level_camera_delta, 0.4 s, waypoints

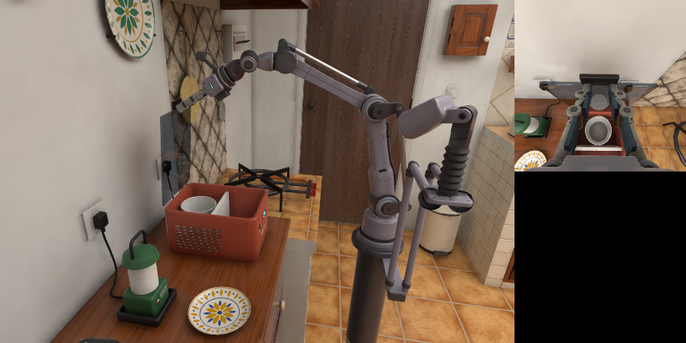R -217 208 1012, -82 55 17, 21 0 98, 26. Camera 674, 0 39 92, 100 0 0

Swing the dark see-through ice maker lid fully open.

R484499503501500502500
